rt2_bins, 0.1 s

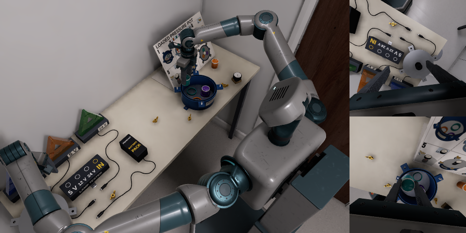R 656 -135 164, 0 1 -100, 33 -94 -1, 43. L 520 676 210, 0 0 -100, -72 69 0, 128. Base. Camera -99 546 1189, 47 -37 -80, -63 -78 -1

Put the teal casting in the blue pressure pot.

0 130 120 123 128 127 123 188 128 128 128 128 128 128 0 128 128 128
